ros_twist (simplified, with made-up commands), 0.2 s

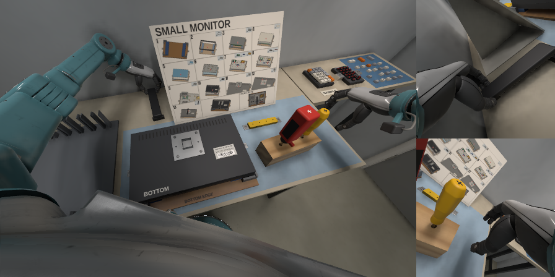R 562 -287 125, 16 8 -98, 89 42 18, 66, tips 15 6 125, 21 87 125, 4 88 126. L 613 416 25, -1 0 -100, -60 80 1, 30, tips 15 -23 124, 22 -68 125, 5 -69 125. Base. Head 16 58. Camera 160 19 477, 51 14 -85, 27 -96 0

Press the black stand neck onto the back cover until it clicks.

right_twist: {linear: {x: 0.000, y: 0.000, z: 0.000}, angular: {x: 0.00, y: 0.00, z: 0.00}}
right_gripper: {position: 0.067}
right_thumb: {thumb_x: 0.000, thumb_y: 0.000, thumb_z: 0.000}
right_index: {index_x: 0.000, index_y: 0.000, index_z: 0.000}
right_middle: {middle_x: 0.000, middle_y: 0.000, middle_z: 0.000}
left_twist: {linear: {x: 0.000, y: -0.001, z: 0.150}, angular: {x: 0.00, y: 0.00, z: -0.02}}
left_gripper: {position: 0.015}
left_thumb: {thumb_x: 0.000, thumb_y: 0.000, thumb_z: 0.000}
left_index: {index_x: 0.000, index_y: 0.000, index_z: 0.000}
left_middle: {middle_x: 0.000, middle_y: 0.000, middle_z: 0.000}
cmd_vel: {linear: {x: 0.000, y: 0.000}, angular: {z: 0.00}}
head: {pan: 0.00, tilt: 0.00}
